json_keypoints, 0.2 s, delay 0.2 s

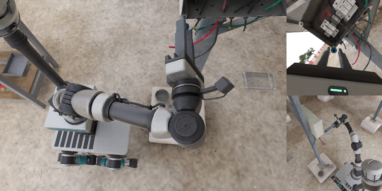R 527 63 1117, -2 100 0, 52 1 -85, 35. Camera 465 -306 1498, -8 41 -91, 100 8 -5
{"arm": {"points": [528.7, -57.0, 1117.0, 512.4, 62.8, 1140.6, 541.0, 63.3, 1093.5]}}

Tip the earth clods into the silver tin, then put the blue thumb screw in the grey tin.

{"arm": {"points": [528.1, -51.8, 1117.7, 511.9, 68.0, 1141.2, 540.6, 68.4, 1094.2]}}
